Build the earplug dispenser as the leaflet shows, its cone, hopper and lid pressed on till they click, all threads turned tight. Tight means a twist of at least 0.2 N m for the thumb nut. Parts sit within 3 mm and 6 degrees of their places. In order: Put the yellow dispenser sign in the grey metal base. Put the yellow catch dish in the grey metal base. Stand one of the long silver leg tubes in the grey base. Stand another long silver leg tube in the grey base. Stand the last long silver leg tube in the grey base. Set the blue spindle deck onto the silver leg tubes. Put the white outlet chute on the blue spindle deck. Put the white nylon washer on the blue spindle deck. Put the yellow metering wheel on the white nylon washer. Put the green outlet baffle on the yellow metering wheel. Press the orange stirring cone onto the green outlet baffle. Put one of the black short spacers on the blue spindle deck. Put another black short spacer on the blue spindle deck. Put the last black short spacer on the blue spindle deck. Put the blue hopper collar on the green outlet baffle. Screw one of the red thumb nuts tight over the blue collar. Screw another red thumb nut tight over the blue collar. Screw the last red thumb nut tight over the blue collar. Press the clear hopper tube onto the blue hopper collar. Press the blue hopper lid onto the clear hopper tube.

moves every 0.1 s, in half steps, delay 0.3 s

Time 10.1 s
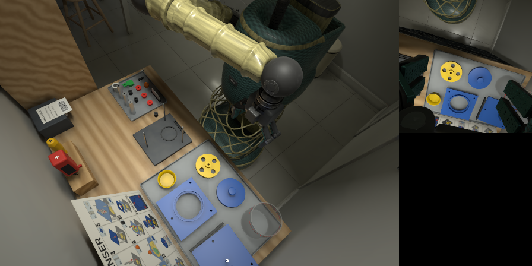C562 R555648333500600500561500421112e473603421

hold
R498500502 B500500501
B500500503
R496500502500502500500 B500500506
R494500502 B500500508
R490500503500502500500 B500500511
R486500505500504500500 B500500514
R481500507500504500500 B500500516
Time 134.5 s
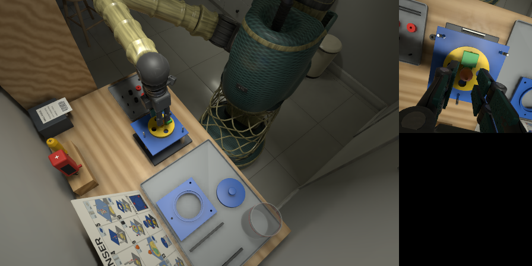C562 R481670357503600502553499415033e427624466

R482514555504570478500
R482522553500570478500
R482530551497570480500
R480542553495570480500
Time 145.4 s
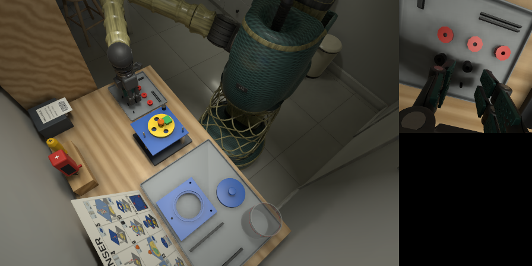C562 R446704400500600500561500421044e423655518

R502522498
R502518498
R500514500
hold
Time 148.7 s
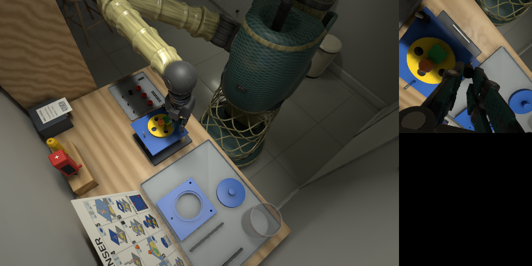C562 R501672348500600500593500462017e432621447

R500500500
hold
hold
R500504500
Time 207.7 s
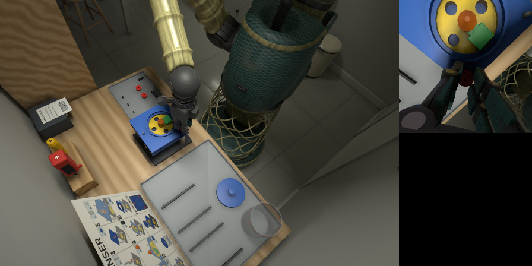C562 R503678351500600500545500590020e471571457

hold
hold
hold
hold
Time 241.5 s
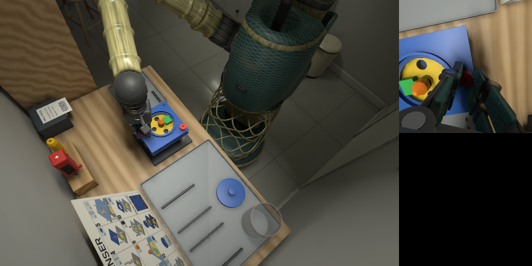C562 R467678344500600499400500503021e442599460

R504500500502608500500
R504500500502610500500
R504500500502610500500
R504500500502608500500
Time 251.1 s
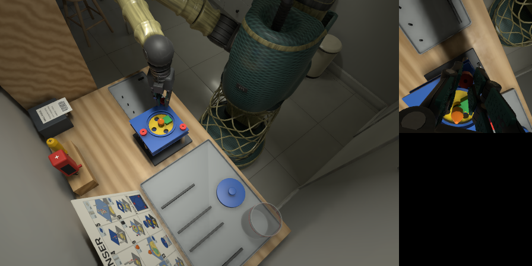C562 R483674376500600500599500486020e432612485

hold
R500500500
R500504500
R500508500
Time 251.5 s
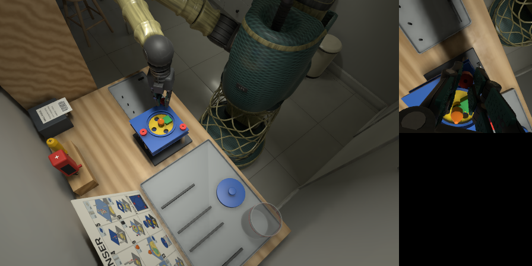C562 R483674376500600500599500486020e432612485

hold
R500504498
R502502498
hold
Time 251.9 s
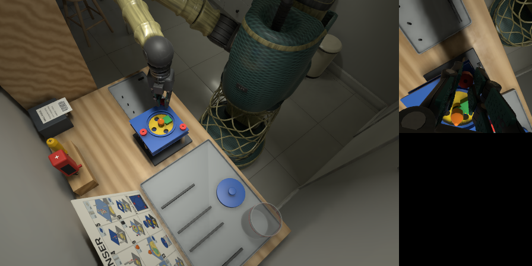C562 R483676376500600500599500486020e432613485

R502500500
R502502502
hold
R500500500
R500502500
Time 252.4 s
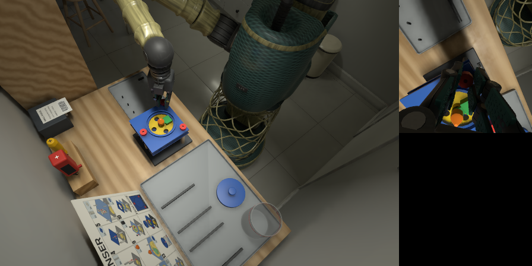C562 R483676376500600500599500486020e432613485

R500504498
R502506498
R502506500
hold
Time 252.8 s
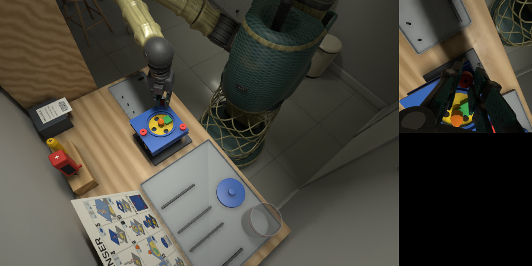C562 R483677376500600500599500486020e432613485

hold
hold
R502500500500544500504
R502500500500588500500
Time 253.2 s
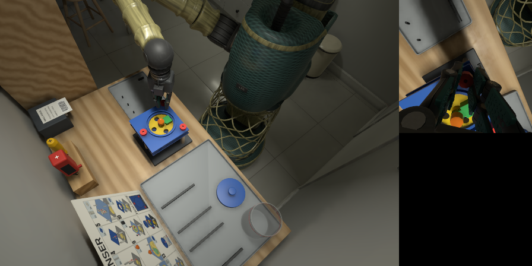C562 R483678376500600500599500486020e432613485

R502500500500602500500
R502500500500604500500
R502500500502606500500
R502500500502608500500
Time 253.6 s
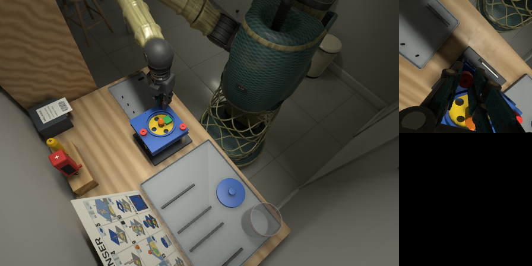C562 R483678376501600500579499439020e434609486

R502500500502610500500
R502500500502610500500
R502500500502608502500
R502498500502608500500
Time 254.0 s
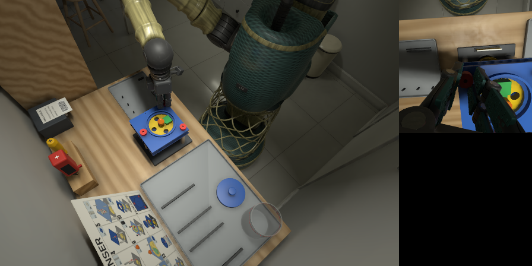C562 R483678376501600500509500400020e440600488

R502498500502610500500
R502498500502610500500
R502498500502608500500
R504498498502610500500e565436491
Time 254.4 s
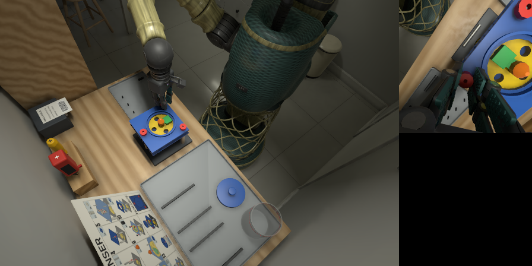C562 R483678376501600499432500427020e448590488

R504498500502610500500
R504498500502608500500
R504498500502608500500e581436482
R504498500504610500500
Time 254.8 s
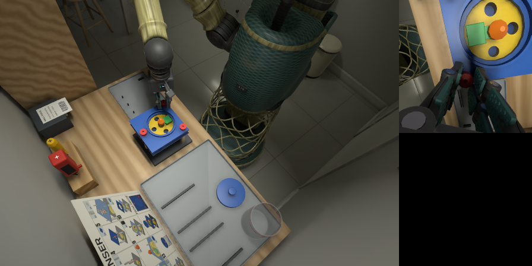C562 R483678376501600499400501501020e461577487

R504498498504610500500
R504498498502608500500e600442469
R504498500502606500500
R504498500502606502500
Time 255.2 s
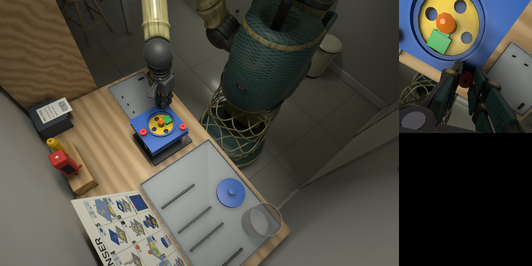C562 R483678376501600500434501575020e479564483

R504498500504604502500e566472473
R504498498504600500500e523492488
R504498498502598500500e502500496
R504498498502598500500e496500498
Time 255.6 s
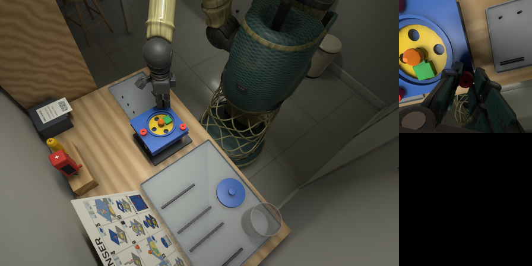C562 R483678376500600500508500600020e498555477

R504498498502598498500e496500500
R504498498502600500500e498500500
R504498498502580500511e486506505
R504498500500502498500
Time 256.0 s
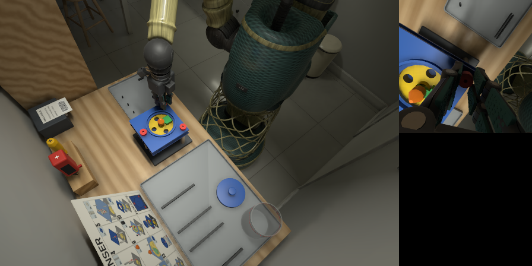C562 R483678376500600500574500567020e499554476

R502498500500426498500
R498502500500394498500
R498502500498390498500
R502500500498390500500
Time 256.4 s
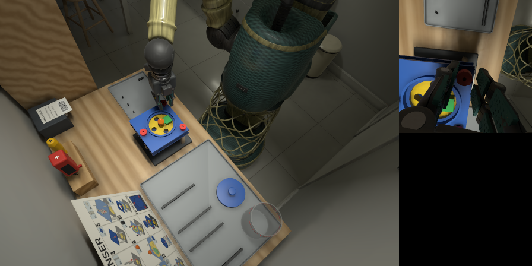C562 R483677376500600500578500562032e489559480

R502500500500392500500
R500500498500392500500
R500500498498392498500
R500500502498392498500
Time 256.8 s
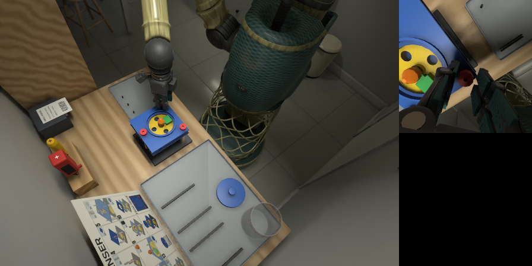C562 R483677376500600500506500600032e468572485

R500500502500390500500
R502500498500390500500
R502500498500392498500
R500500500500392498500
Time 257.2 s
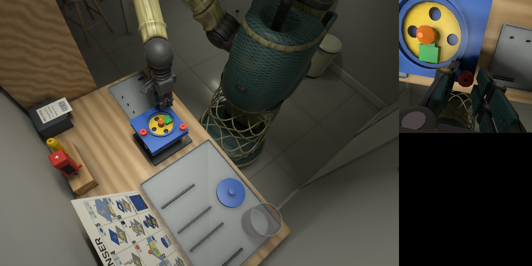C562 R483677377500600500430500572032e453585488

R500500500498390500500
R502500500498392500500
R502500500500392500500
R500502500500390500500
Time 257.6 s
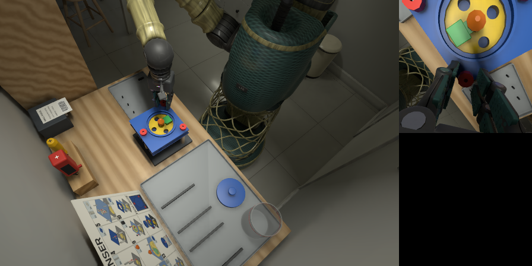C562 R483677376500600500400500496032e442597488

R500502498500390498500
R500500500500394498500
R500500500500396500500
R502500500500396500500
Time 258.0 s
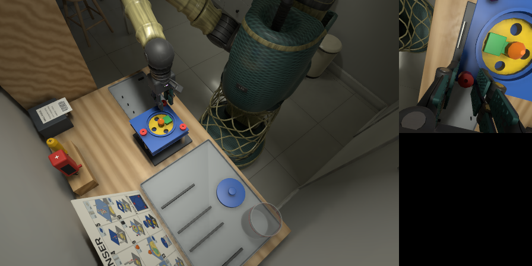C562 R483678376501600500436500424032e436606486

R502500500500396500500
R500500500500396500500
R500500500500396498500
R502500498500396498500e481536491
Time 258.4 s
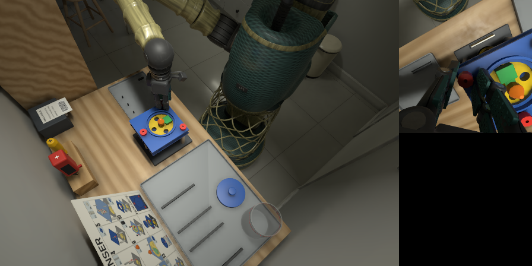C562 R483677376500600500510500400032e431614485

R502500498500400500483
R500500500500460500500
R502500500500544500500
R502500500500592500500
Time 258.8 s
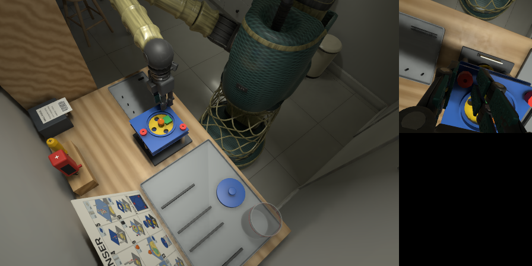C562 R483678376500600500577500436029e428621483

R502498500500604500500
R502498500502606502500
R502498500502606502492
R502498500500604500500
